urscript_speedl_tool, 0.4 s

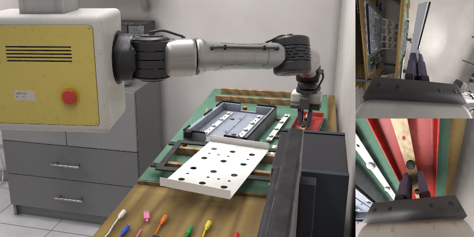R 419 533 1574, 0 100 1, 93 1 -38, 17. L -512 489 1799, 99 -2 14, -2 -100 0, 2. Base. Camera 586, -1 31 95, 100 2 0

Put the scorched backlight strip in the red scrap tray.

speedl(in_tool([0.001, 0.000, 0.014, -0.01, -0.02, -0.02]), a=5) # right
rq_move(231) # right
speedl(in_tool([0.000, 0.000, 0.000, 0.00, 0.00, 0.00]), a=5) # left
rq_move(255) # left
set_base([0.000, 0.000, 0.000])
